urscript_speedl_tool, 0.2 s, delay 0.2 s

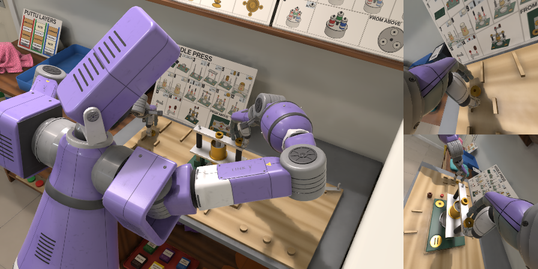R 125 868 982, 0 100 0, -49 0 87, 30, tips 15 24 125, 24 70 125, 6 69 125, -10 40 66. L -191 1051 1259, 0 100 0, -13 0 -99, 54, tips 15 -12 125, 23 -81 126, 7 -81 126, -10 -41 66. Base. Camera 1100, 0 65 76, 100 -1 0

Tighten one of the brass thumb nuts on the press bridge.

speedl(in_tool([0.000, 0.000, 0.000, 0.00, 0.00, 0.04]), a=5) # right
rq_move(227) # right
set_thumb([0.000, -0.004, -0.003]) # right
set_index([0.000, 0.004, 0.001]) # right
set_middle([0.000, 0.003, -0.005]) # right
set_ring([0.000, 0.000, 0.000]) # right
speedl(in_tool([0.000, 0.000, 0.000, 0.00, 0.00, 0.00]), a=5) # left
rq_move(112) # left
set_thumb([0.000, 0.000, 0.000]) # left
set_index([0.000, 0.000, 0.000]) # left
set_middle([0.000, 0.000, 0.000]) # left
set_ring([0.000, 0.000, 0.000]) # left
set_base([0.000, 0.000, 0.00])
